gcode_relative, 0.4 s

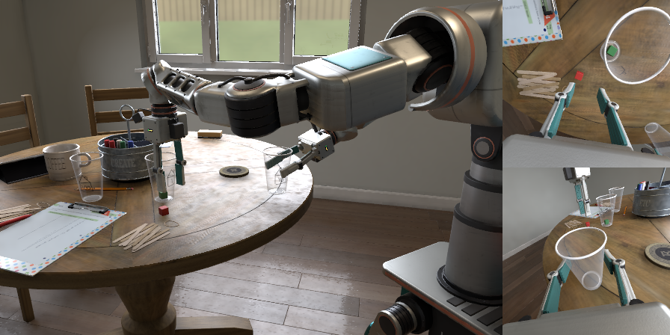R 460 373 78, 0 94 -34, 100 0 1, 72. L 478 699 90, -1 -2 -100, 38 -93 1, 52. Camera -526 1022 481, 82 -47 -32, -49 -87 -1

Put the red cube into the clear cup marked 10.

T1 G91 G1 X0.0 Y0.0 Z0.0 A0.0 B0.0 C0.0 S70.7
T2 G91 G1 X0.7 Y11.9 Z-14.1 A0.1 B-0.3 C-5.8 S52.4
